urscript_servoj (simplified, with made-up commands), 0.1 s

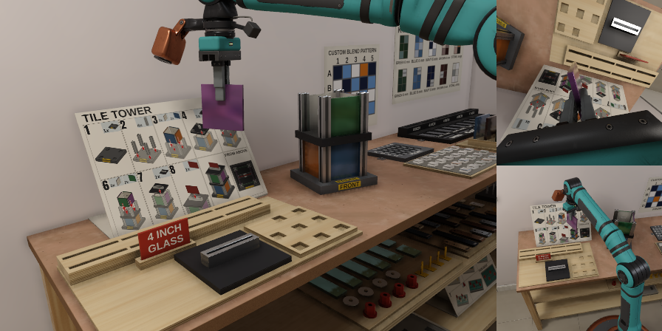R joints -32 9 71 1 98 -8, 632 362 287, 2 3 -100, -65 76 1, 8. Base. Camera -189 708 371, 87 -42 -27, -45 -89 -5
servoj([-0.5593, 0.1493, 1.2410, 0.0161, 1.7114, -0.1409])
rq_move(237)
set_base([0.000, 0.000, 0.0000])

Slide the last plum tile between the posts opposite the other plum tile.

servoj([-0.4544, 0.1209, 1.2320, -0.0016, 1.7399, 0.0654])
rq_move(255)
set_base([0.000, 0.000, 0.0001])
